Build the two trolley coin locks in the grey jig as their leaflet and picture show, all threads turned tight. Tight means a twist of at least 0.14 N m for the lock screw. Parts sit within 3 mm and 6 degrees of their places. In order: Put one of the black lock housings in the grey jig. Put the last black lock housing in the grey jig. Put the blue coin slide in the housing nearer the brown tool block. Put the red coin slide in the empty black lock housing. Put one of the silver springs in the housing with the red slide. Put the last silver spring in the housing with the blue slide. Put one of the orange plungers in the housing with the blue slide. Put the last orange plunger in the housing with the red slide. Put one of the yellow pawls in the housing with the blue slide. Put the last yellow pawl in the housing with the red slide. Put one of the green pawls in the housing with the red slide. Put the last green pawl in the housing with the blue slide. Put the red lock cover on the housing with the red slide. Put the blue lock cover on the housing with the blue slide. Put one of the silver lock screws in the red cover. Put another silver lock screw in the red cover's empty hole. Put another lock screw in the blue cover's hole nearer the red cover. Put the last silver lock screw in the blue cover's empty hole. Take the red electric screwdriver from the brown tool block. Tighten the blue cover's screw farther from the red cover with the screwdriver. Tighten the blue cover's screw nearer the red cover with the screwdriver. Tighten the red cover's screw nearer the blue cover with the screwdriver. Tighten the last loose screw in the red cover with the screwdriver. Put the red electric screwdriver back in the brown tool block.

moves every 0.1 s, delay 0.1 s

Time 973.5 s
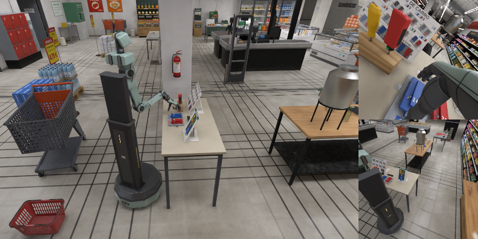C531 R478788791500600500600500504110t519490648i531619650m508620650r487549580e390743723

R501461503t500509501i500490500m500489500
R501455505t500506500i500490500m500489500
R503451508t500503498i500490500m500489500
R505450510t500502498i500490500m500489500
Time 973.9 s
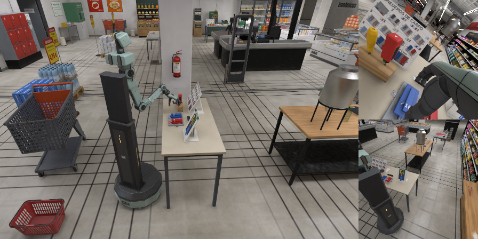C531 R479769793501600501600499504085t519502650i531606650m508606650r487549580e393742727

R507450516t500506500i500490500m500489500
R510454522499499501500t500509500i500495500m500495500
R514461530t500511500i500496500m500496500
R517471538500499500500t500511500
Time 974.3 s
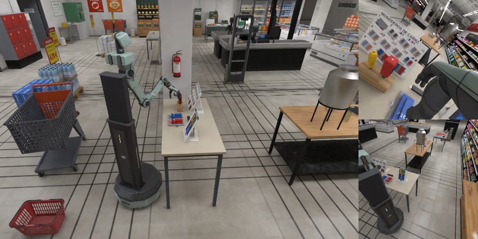C531 R483748801500600500600500504067t519509649i531596650m508595650r487549580e402737738

R518483542t500501500i500497500m500497500r500500499
R518493542t500502500i500497500m500497500r500500496
R517499539t500501500i500500499m500501500r500499500
R515502535i500500499m500501500r500500501
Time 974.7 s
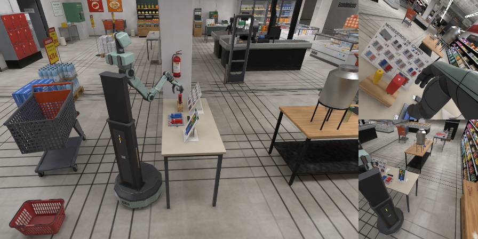C531 R491742821500600499600500505057t519516649i531592650m508592650r487548577e414725756

R513506529t500503500i500501500m500502500
R511509524i500501501
R507512518
R504513512501499499500
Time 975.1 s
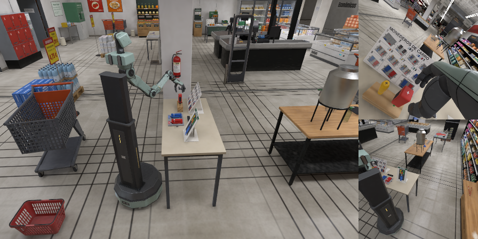C531 R496745831500600499600500505057t519518649i531594650m508594650r487549579e417720762

R503512506
R501509502
R500506500
hold
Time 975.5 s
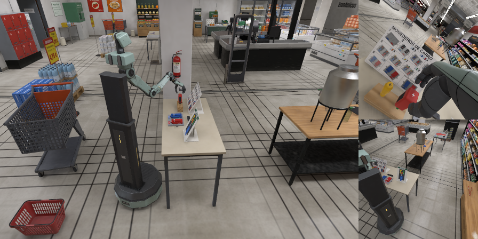C531 R497749834500600500600500506056t519518649i531594650m508594650r487549579e417719763

hold
hold
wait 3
R497496496
R492493491
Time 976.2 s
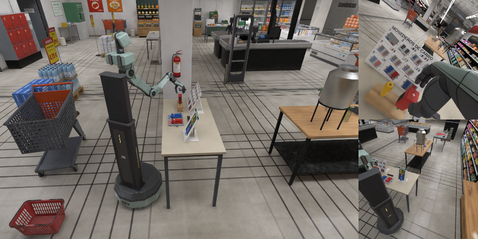C531 R497750833500600500600500506056t519518649i531594650m508594650r487549579e417719762

R485495485
R480498481
R479499479
R481500480
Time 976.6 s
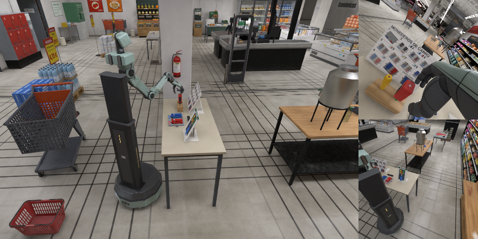C531 R489747825501600501600499506056t519518649i531594650m508594650r487549579e411726756

R485502484
R489504488
R493505493
R496505496
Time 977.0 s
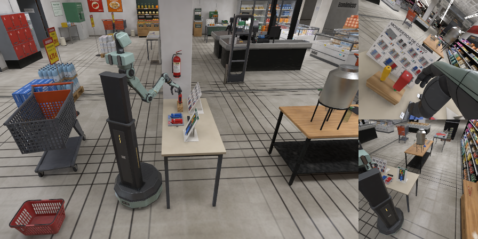C531 R483749820501600500600499506056t519518649i531594650m508594650r487549579e407730751

hold
R500501500
hold
hold
hold
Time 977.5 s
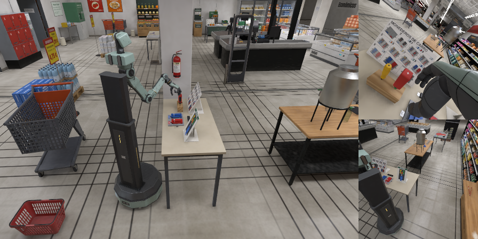C531 R483750819501600500600499506056t519518649i531594650m508594650r487549579e407731751

Rt500497501i499505501m499494498
Rt500489502i496513502m498475485
Rt500479501i492524500m499462462
Rt501476498i494524497m500469451
Rt501484498i493515497m502485463
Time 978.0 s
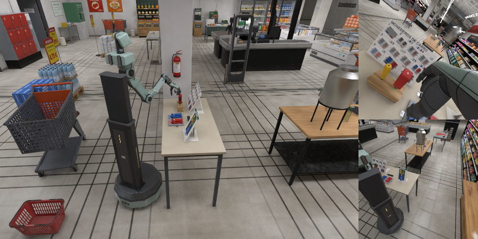C531 R483750819500600500600500506062t519506651i527609652m506567632r487549579e407730751

Rt500489498i496507498
Rm501498492
Rm500500494
Rt500505501i500499500
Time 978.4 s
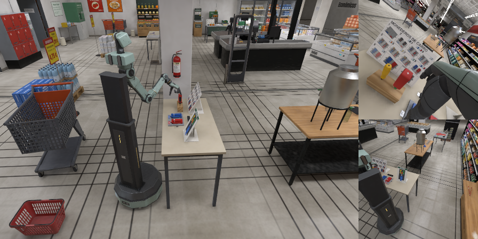C531 R483750819501600500600499506081t520488648i520625649m508552594r487549579e407730751

R499500496t500509501i500497501
R499500492t500511501i500494501
R498500489501500500500t500511500i500493500
R498500486t500510500i500491500
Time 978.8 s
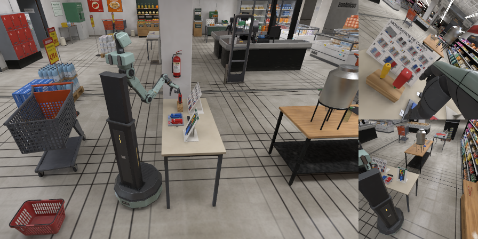C531 R483750818501600500600499506070t520497649i520619650m508552590r487549579e406731750

R498500482501501501500t499510500i499491500
R498500480502501501500t500509497i499491500
R497501477502501500500t500510490i499490496
R497501474502501500500t501510485i500491492
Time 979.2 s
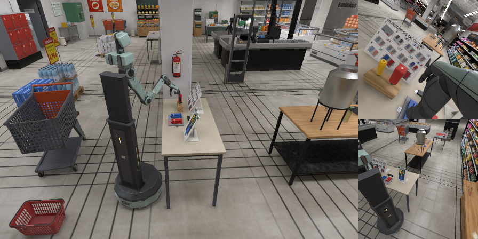C531 R482750809500600503600500505048t520511647i519605650m508552590r487549579e404735742

R496507473502500500500t501508486i501491488
R496515473502500500500t502506489i502492485
R497523478502501500500t502507494i503491488
R498528484502501501500t501509497i502491493
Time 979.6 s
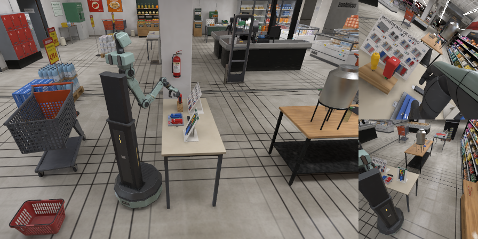C531 R480754797500600507600499504030t522522630i521591634m508552590r487549579e398740732

R499531488502501501500t500510499i501491498
R499532490502501500500i501490500
R499531492502501499500i500495500
R499529494503501499500t500503500i500495500
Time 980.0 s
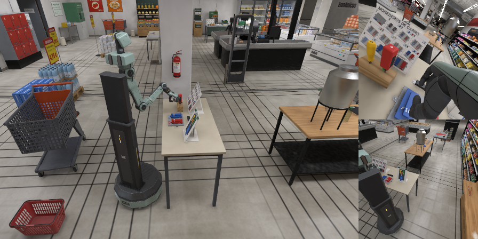C531 R480766793499600509600500503015t522532629i523581630m508552590r487549579e394742726

R499528496503501500500t500496500i500499500
R499527497t501498499i501496499m500500497r500500497
R500524498502501500500t501500500i500499500m500501500r500500501
R500523498t500504500m500500501r500500501
